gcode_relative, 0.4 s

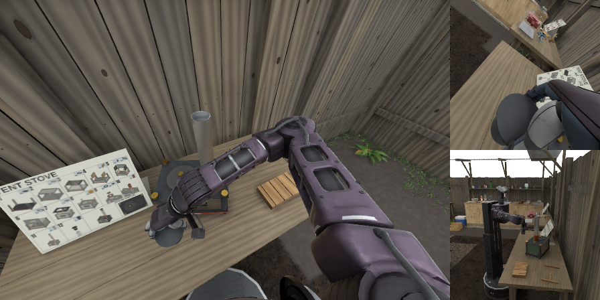R 291 109 971, 0 1 -100, -1 100 1, 73, tips 12 -3 105, 20 85 105, 6 82 105, -8 36 48, -18 35 43. Base. Head -11 46. Camera 130 -18 1435, 68 -14 -72, -20 -98 0

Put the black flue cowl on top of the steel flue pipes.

G91 G1 X21.9 Y-12.9 Z81.8 A0.2 B0.0 C-10.0 S58.3
